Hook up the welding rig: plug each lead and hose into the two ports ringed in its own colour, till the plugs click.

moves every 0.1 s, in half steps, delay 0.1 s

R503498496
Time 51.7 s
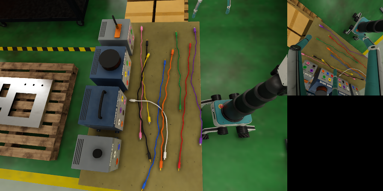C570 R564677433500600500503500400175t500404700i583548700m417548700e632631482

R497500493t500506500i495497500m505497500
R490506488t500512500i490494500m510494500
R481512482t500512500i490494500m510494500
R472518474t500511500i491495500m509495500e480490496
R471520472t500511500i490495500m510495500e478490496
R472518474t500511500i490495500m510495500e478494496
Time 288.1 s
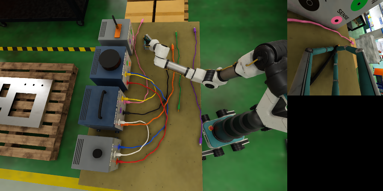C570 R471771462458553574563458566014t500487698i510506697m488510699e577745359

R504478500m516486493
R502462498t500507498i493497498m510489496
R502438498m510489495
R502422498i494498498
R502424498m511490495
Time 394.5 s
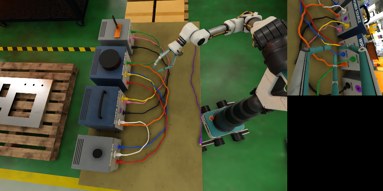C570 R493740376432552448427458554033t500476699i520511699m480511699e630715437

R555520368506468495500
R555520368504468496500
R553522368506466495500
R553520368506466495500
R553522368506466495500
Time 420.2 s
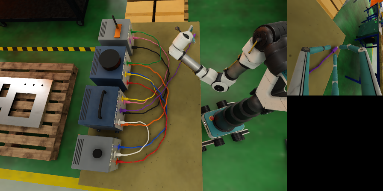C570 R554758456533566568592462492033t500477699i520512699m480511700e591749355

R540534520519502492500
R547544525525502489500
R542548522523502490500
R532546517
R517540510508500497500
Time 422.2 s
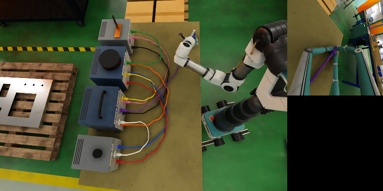C570 R563765462537553576590458485012t500486698i508505697m488508699e605751355

R502426500m510488495
R502438500i496499499
R502460500
R502478500
hold
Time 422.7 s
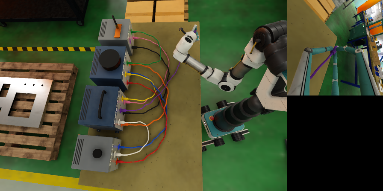C570 R562756462537553576590458485013t500486698i508505697m488508699e601751356

hold
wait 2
R493494495500496500500
R485492491500488500500
R467486487500478500500e516502502
R452482483500466500500e524504502
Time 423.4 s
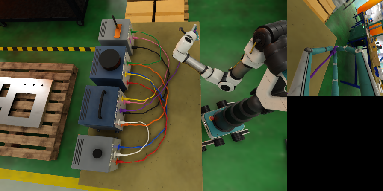C570 R560755461534553578590458490013t500486698i508505697m488508699e602751355

R438478482500458500500e526504503
R432476479500454500500i497498499m510488495e528502501
R427476477500452500500e527502505
R427476477500452500500
R428476479500450502500
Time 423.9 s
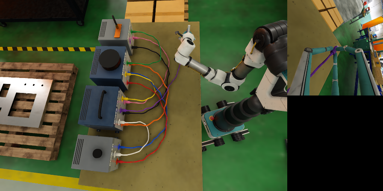C570 R544751458509553584589457518013t500485698i508505697m488507699e608751356

R426474481500450502500
R426474481500450500500e523502528
R426472481500450500500e520502534
R426474481500450500500e520502540
R428474481500450502500t499509497i498499499e516502543
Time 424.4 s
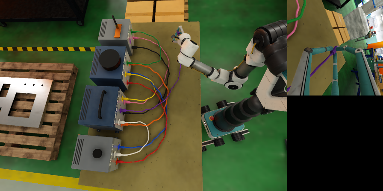C570 R528746454482553583579457545013t500485698i508505697m488507699e612752360

R426474481500450502500e513500549
R426476483500450500500e510498555
R424474483500450500500e506496564
R426474483500450500500e505494570
R426474485500450502500i498499500m511487494e503492574
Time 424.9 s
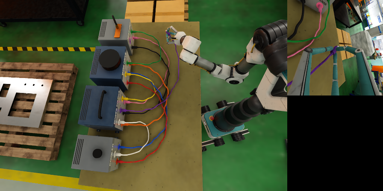C570 R509742450452553570556457571013t500485698i509505697m488507699e614751371

R426476485500450500500e502490580
R424478485500450500500e498486585
R424484485500450500500e499482587
R424492487500452502500t499511497i496498499m512486494e501480588
R424498487500452502500t499510497i499499500m511488495e501476588
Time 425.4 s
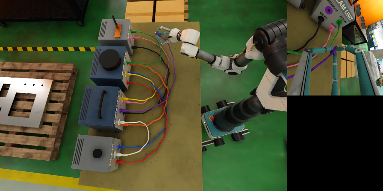C570 R493738446433553552531457585013t500485698i509505697m488507699e614749387

R422504488500450500500t499511497i497498499m513486494
R422508488498450500500t499513496i495497498m514485493
R422510488498450500500t499515495i492496497m516484492
R422512488498452500500t499515495
R425512489500458500500t499515495i494497498
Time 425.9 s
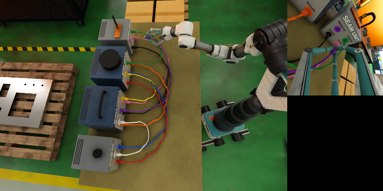C570 R474741442419553523498457590012t500485698i508504697m488507699e612742405

R427510493500464500500t499514495m515485492
R433508497500476502500e463466556
R442506500500486502500e462474538
R456506500t499511496i498499499m512486494e466484520
R470502499500496500500t499509497i500501500m509488495e471490509
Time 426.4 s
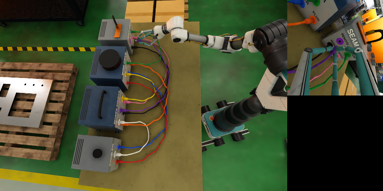C570 R460743441416553509483457589012t500485698i508504697m488507699e605736415

R484500500t499510497m510488495e482494504
Rt499510497i499500500m511488495e490498503
Rt499510497
hold
hold
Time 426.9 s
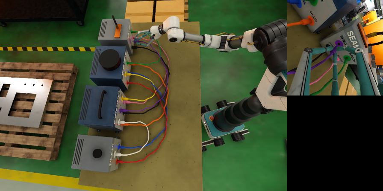C570 R457744441416553509482457589013t500485698i509505697m488507699e603736415

hold
R498496496
R494496497
R485496495
R484496498
R484496498
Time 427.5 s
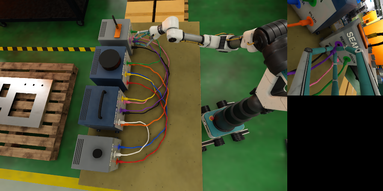C570 R455744440416553509482457589013t500485698i509505697m488507699e601736415

R486496499
R486496501498498502500
R488496503496496502500
R488498503496494502500
R486496503t499511496i498498499m512487494
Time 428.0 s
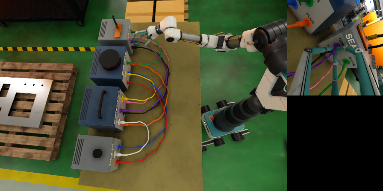C570 R452744441415553506481459589013t500485698i508505697m487507699e599735416

R484498502498496502500t499512496i496497498m514486493
R482496500t499514495i495496498m516486492
R482496500t499515495m517486492
R482496500t499514495m516488493
Rt499514495
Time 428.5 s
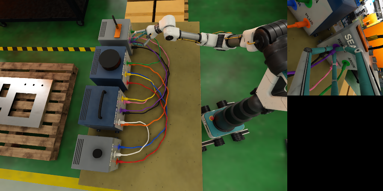C570 R451743441415552505480459589012t500484698i507503696m486505698e597734417

R486498499
Rt499515495i497497499
hold
Rt499514495
Rt499514496
R494498499
R500498498
R504498496t499507498i499499500m508494497
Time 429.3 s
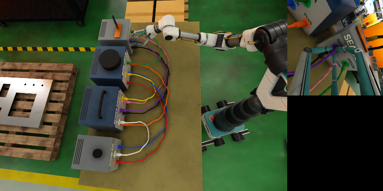C570 R450743441415552504480459589012t500484698i507503696m487505698e597734417

R504498496t500500499i499500500m500499500
R504498496500500502500t500499500i501500500m499500500
R504500498500500504500t500498500i501500500m499500500
R508504497501500510500t500498500i502501500m498500500
R514510497502500518500t500498500i503501500m498500500
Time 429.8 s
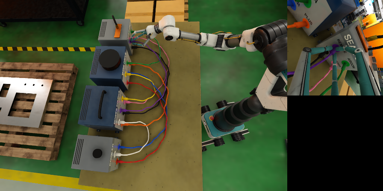C570 R451744441414550504480459589016t500482698i508504697m485507699e598735416

R518514496502500524500t500498500m498500500
R520514498502500524500t500501500
R516510498504502520500
hold
Ri496497498
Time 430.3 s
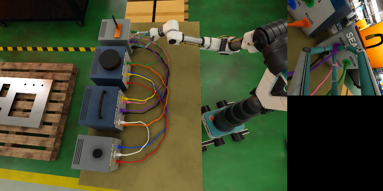C570 R453745441408538505486455588022t500482698i514507698m483507699e605739410

R504498500500500502500
Ri494497497
Ri494496497
R504498498i493496497
Rt500498502i502503502m502502501
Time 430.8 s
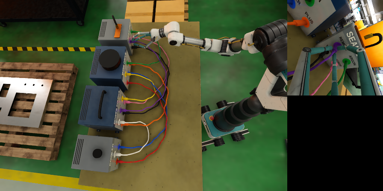C570 R453745441407537506487454588021t500482698i513506697m483507699e606739410

R504498498t500504502i504504503m504501501
Rt500507501
Rt500505500i502502501m504498500
Rt500502499i497498499m503498499
Rt500509497i487493496m512493496
R502494500t500517493i477487491m521488490
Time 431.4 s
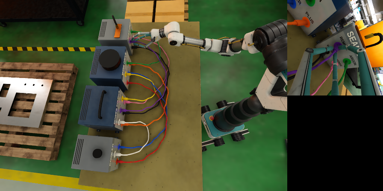C570 R453746441407537506487455588015t500486699i515509699m489506699e606740410

Rt500520492i475486489m523487489
Ri476486489
Rt500515494i480487491m517490492
Rt500514495i481488492
hold
R502496498
R500494498
R498492498
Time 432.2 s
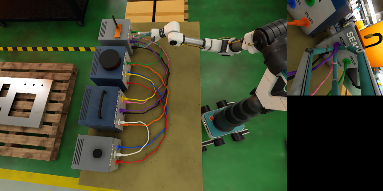C570 R453746441407537506487454588012t500488698i513508698m491505698e606739410

R494492499
R488492499t500516494i480487491m518490492
R482494500t500519493i477485490m521489490
R478494500t500521491i475484488m524488488
R474494501t500523491i474484488m526488488
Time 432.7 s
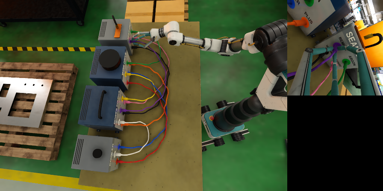C570 R452745441407537506487455588012t500487698i513507697m491503697e604739410

R472494501i473485488m526487488
hold
hold
hold
R480494500
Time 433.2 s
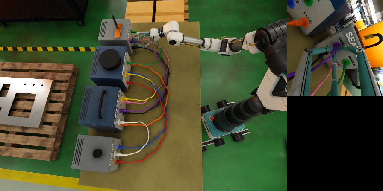C570 R452745442407538506487455588012t500486698i512506696m490502697e604739411

R486496499
R492496499
R500496498t500518494i480489493m520491492
R504496498t500506498i493496498m507497498
R506494497t500499500i500500499m499500500
R510484495t500498500i500500499e509494509
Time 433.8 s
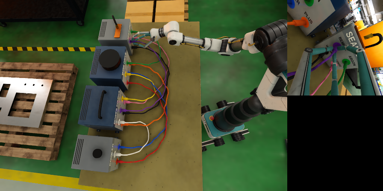C570 R452745442407537506487455588013t500486698i513507697m490503697e605739411

R515474492t500498500i501500500m498500500
R524458483500496498500t500498500i501501500m498501500
R537448470500492496500t500496500i504503501m496504500
R547444445499484492500t500495500i505503501m496506499
R554450420501476488500t500496501i504503502m495506501
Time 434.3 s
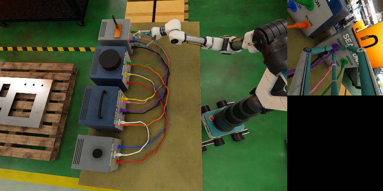C570 R457738438408539502483455588026t500479699i517509698m483507698e609737414

R558456400502470484500t500498501i503502502m497504501
R561460387502466482500
R560460379502462482500t500499500
R560462377504462481500i501500500
R562462375504460481500
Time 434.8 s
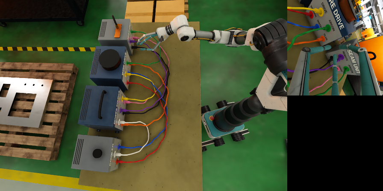C570 R468732417414548485462457582033t500477699i520511699m480511699e616730424

R562464375506462481500m500501500
R560462375506462481500
R560464375508462481500
R556464380508462481500e467446554
R553466386508464483500e461448548
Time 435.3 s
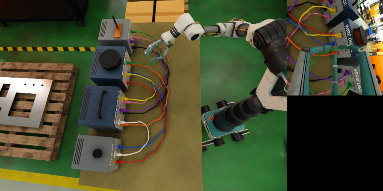C570 R482725388429561465435460564034t500476699i520511699m480512699e614720434

R543472407507470487500e464456538
R533478430505478491500e472468525
R520488460e485482514
hold
hold
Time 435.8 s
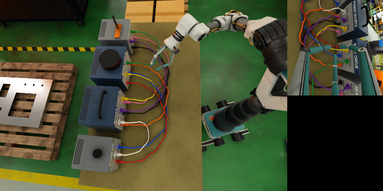C570 R489721375438567458424462553034t500476699i520511699m480512699e608714440

hold
R502496498
hold
hold
hold
R502498496
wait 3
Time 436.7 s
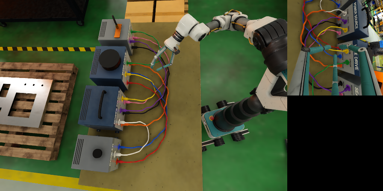C570 R489721374438567458424463553034t500476699i520511699m480512699e608714440

hold
hold
hold
hold
hold
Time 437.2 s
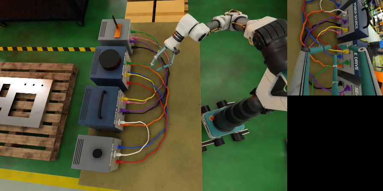C570 R489721374438567458424462553034t500476699i520511699m480512699e608714440

hold
hold
hold
hold
hold
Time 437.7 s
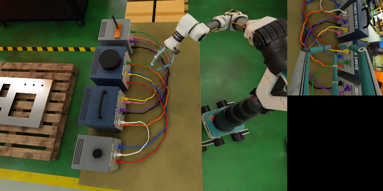C570 R489721374438567458424462553034t500476699i520511699m480512699e608714440

done
